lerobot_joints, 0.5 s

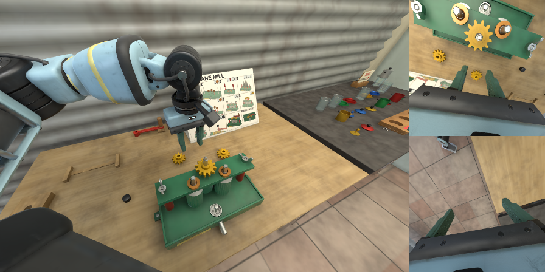R joints 2 135 38 93 129 -90 88, 491 -349 308, -1 -1 -100, 86 51 -1, 110. L joints 135 37 -91 107 -76 94 -65, 475 147 188, 1 0 -100, -69 72 0, 42. Torso joints 362. Base. Head 17 41. Camera 210 25 471, 72 22 -66, 29 -96 0
{"right_j1.pos": 2.1, "right_j2.pos": 135.3, "right_j3.pos": 38.4, "right_j4.pos": 92.7, "right_j5.pos": 128.8, "right_j6.pos": -89.8, "right_j7.pos": 87.7, "right_grip.pos": 100, "left_j1.pos": 135.4, "left_j2.pos": 36.7, "left_j3.pos": -90.9, "left_j4.pos": 107.4, "left_j5.pos": -76.3, "left_j6.pos": 93.9, "left_j7.pos": -65.4, "left_grip.pos": 38, "t1.pos": 362.0, "forward.pos": 0.0, "left.pos": 0.0, "turn_left.pos": 0.0, "pan.pos": 17.1, "tilt.pos": 41.2}

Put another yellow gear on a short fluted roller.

{"right_j1.pos": 2.0, "right_j2.pos": 135.3, "right_j3.pos": 38.4, "right_j4.pos": 92.8, "right_j5.pos": 128.7, "right_j6.pos": -89.8, "right_j7.pos": 87.8, "right_grip.pos": 100, "left_j1.pos": 124.9, "left_j2.pos": 43.5, "left_j3.pos": -97.5, "left_j4.pos": 100.1, "left_j5.pos": -87.7, "left_j6.pos": 85.0, "left_j7.pos": -85.6, "left_grip.pos": 38, "t1.pos": 362.7, "forward.pos": 0.0, "left.pos": 0.1, "turn_left.pos": 0.0, "pan.pos": 17.1, "tilt.pos": 41.2}
